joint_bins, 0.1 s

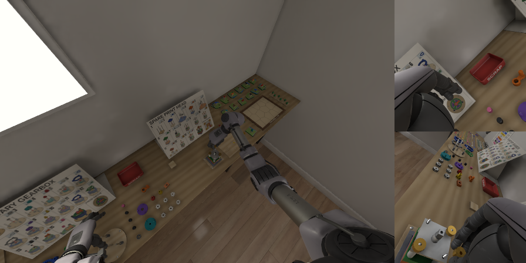R joints 27 17 68 53 -97 -90, 508 -312 123, 0 0 -100, 3 100 0, 9, tips 15 36 124, 22 59 126, 5 60 125, -12 43 56, -28 40 51. L joints -19 19 133 11 -76 13, 369 319 220, 0 0 -100, -100 0 0, 96, tips 15 12 123, 26 -105 124, 5 -106 125, -16 -106 122, -40 -102 103. Torso joints 711. Base. Head -28 58. Camera 221 -32 910, 47 -25 -85, -47 -88 0

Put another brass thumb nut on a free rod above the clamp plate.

127 128 128 128 129 127 0 128 128 128 128 128 128 128 128 128 128 128 128 128 128 128 128 128 128 128 128 128 255 128 128 128 128 128 128 128 128 128 128 128 128 128 128 128 128 128 128 128 128 128
